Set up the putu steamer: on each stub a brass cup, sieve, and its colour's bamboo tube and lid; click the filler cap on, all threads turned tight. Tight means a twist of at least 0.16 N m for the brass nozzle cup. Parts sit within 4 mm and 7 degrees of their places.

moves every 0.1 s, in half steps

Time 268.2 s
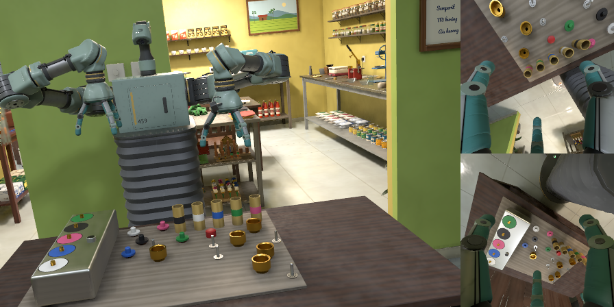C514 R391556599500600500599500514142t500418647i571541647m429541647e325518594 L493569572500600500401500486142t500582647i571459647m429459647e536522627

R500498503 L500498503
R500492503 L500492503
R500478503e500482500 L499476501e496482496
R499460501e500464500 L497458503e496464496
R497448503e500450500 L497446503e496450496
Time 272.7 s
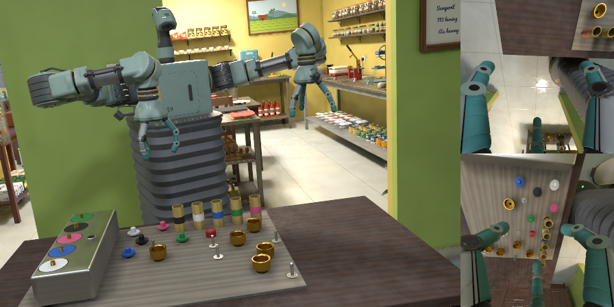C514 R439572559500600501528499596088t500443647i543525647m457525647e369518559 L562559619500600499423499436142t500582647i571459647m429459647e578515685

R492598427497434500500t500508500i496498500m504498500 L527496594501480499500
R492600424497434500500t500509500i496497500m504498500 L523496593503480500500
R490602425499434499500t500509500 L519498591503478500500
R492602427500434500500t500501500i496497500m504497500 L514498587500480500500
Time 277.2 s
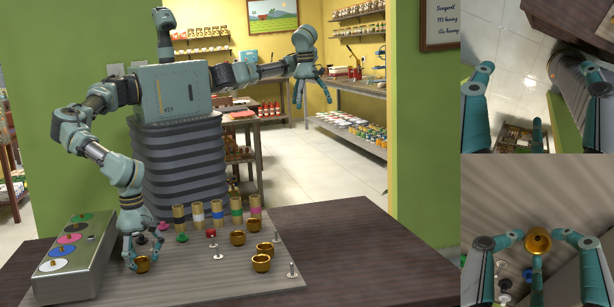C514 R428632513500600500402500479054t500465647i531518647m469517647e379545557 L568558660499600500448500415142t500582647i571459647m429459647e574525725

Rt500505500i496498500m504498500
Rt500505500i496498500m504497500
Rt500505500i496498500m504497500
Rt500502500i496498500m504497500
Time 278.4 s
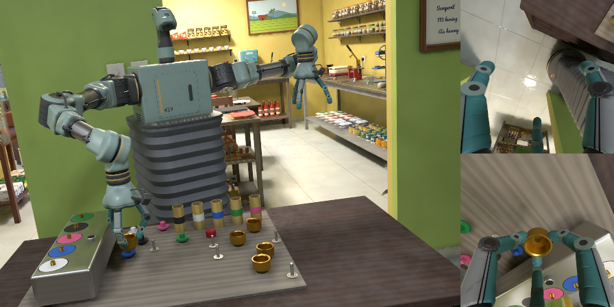C514 R421612510500600500411500454040t500473646i525515646m475514646e372532557 L568558660499600500448500415142t500582647i571459647m429459647e574525725

R399426453500456500500
R388444447500456500500
R383456446500454500500
R381466443500454500500
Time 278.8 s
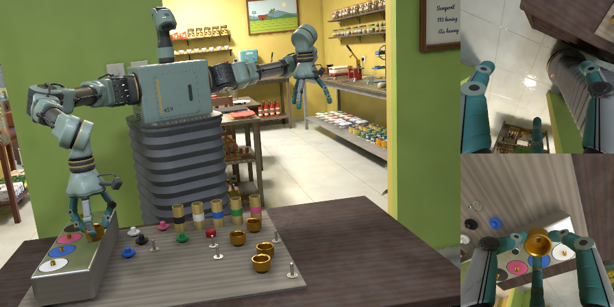C514 R405602502500600500425500434040t500473646i525515646m475514646e364526559 L567558660499600500448500415142t500582647i571459647m429459647e574525725

R383478446500454500500
R395494451500454500500
R415510462499456501500
R445524476499464501500
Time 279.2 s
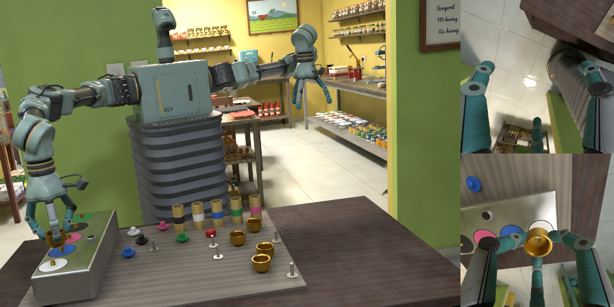C514 R384600492501600500448501414040t500473646i525515646m475514646e365528559 L567558660499600500448500415142t500582647i571459647m429459647e574525725

R471528490499474501500
R490520499
hold
hold
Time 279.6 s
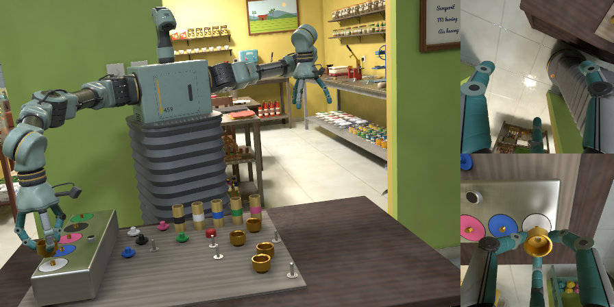C514 R380604490500600500458500409040t500473646i525515646m475514646e367531558 L567558660499600500448500415142t500582647i571459647m429459647e574525725

hold
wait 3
R500496506
hold
R500496506
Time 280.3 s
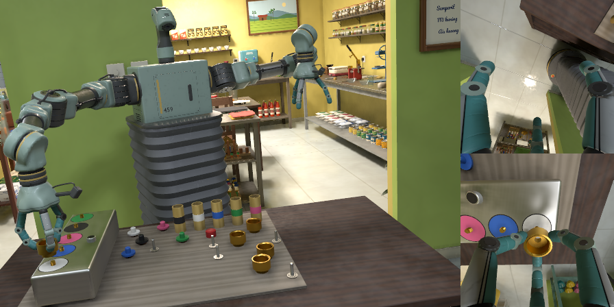C514 R380604490500600500458500409040t500473646i525515646m475514646e367531558 L567558660499600500448500415142t500582647i571459647m429459647e574525725

hold
hold
R503496506
R506498508
R504504507
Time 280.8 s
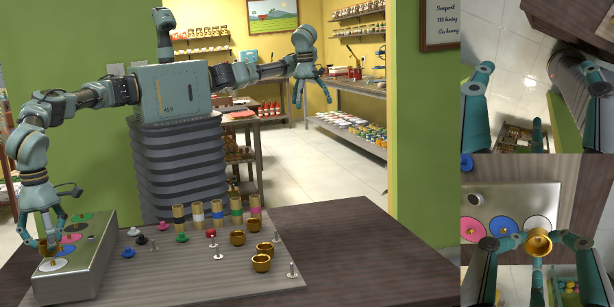C514 R381604490500600500458500409040t500473646i525515646m475514646e366531559 L567558660499600500448500415142t500582647i571459647m429459647e574525725

R502512507
R499516504
R500518503
R500516503
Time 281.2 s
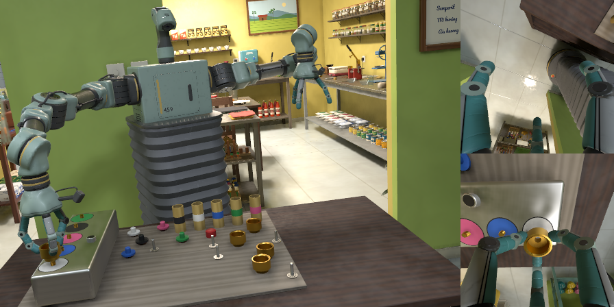C514 R381607490500600500458500409040t500473646i525515646m475514646e366533559 L567558660499600500448500415142t500582647i571459647m429459647e574525725

R499516504
R499512504
R499508504500508500500
R500502503500546500500
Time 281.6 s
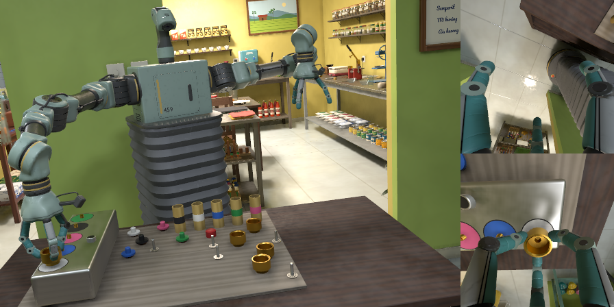C514 R381610490500600500455500411040t500473646i525514646m476514646e367534558 L567558660499600500448500415142t500582647i571459647m429459647e574525725

R499500504500590500500
R499500504500622500500
R499500504500632500500
R499500504500636500500
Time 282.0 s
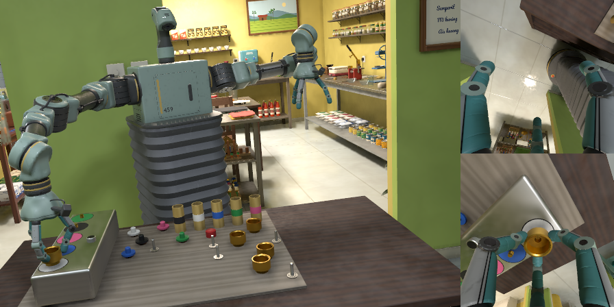C514 R381610490500600500408500461040t500473646i525514646m476514646e367535558 L567558660499600500448500415142t500582647i571459647m429459647e574525725

R499500504500636500500
R499500504500638500500
R497500506500638500500
R497500506500638500500
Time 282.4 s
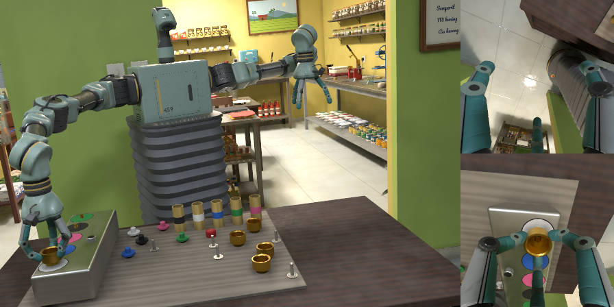C514 R381610490500600500410500543040t500473646i526514646m477514646e367535558 L567558660499600500448500415142t500582647i571459647m429459647e574525725

R497500506500636500500
R497500506500636500500
R497500506500636500500
R497500506500638500500t500516494i479491491m518488491
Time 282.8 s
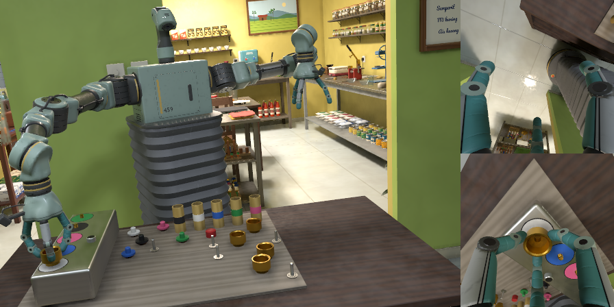C514 R381610490500600500470500596040t500472646i526513646m477514646e367536558 L567558660499600500448500415142t500582647i571459647m429459647e574525725

R497500506500638500500
R497500506501638499500
R499500507501638499500
R499500507501636499500
